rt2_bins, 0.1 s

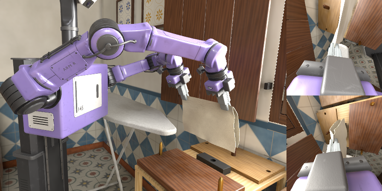R 644 85 305, 29 37 -88, -55 -69 -47, 2. L 484 211 304, 28 37 -89, -55 -69 -46, 3. Base. Camera 585 -711 476, -30 94 -19, 95 31 2

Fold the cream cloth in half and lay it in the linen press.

0 128 128 128 128 128 128 255 128 128 128 128 128 128 255 128 128 128
